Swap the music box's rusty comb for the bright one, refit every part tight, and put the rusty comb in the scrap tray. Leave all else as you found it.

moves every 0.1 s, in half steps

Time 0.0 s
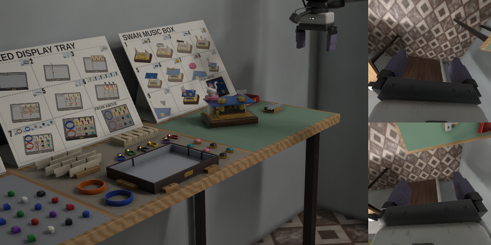C517 R601571676500600500426500567094e631535752 L670565590500600500426500567094e743528553

hold
B500497503
B500489512
B500479524
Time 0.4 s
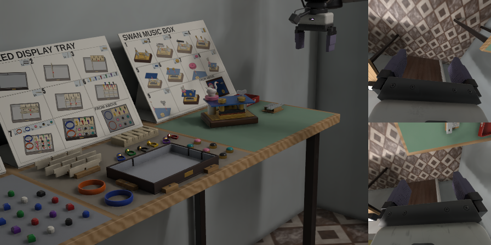C517 R599572674500600500424500565094e628535751 L671565589500600500424500565094e743528554

B499468535
B498458545
B497449553
B494443560
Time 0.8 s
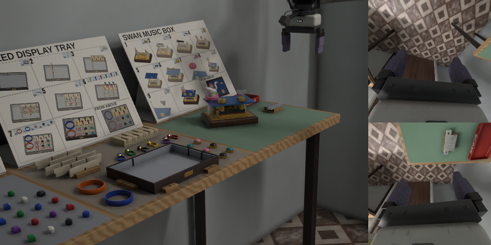C517 R587572664500600500415500553094e606535745 L669565591500600500415500553094e746528564

B491439565
B488437568
B484437568
B481439567
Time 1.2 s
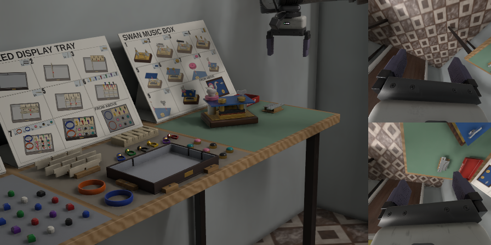C517 R575571652500600500407500537094e577535733 L670565595500600500407500537094e750528585

B479444564
B478450558
B480458550
B482466542
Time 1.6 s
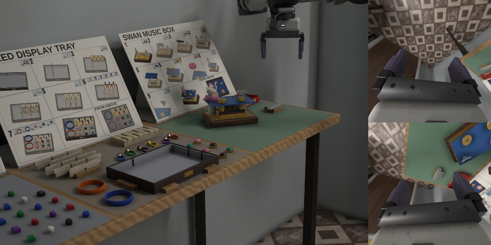C517 R569571642500600500402500518094e556535722 L673565604500600500402500518094e754528608

B485476532
B490485520
B496494508
hold
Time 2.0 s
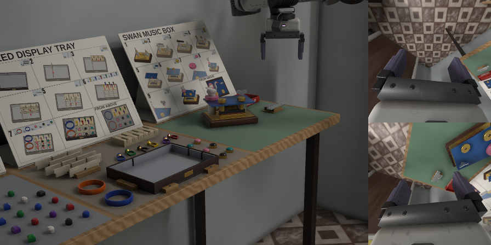C517 R568571639500600500401500513094e550535718 L674565607500600500401500513094e755528617

hold
hold
hold
hold
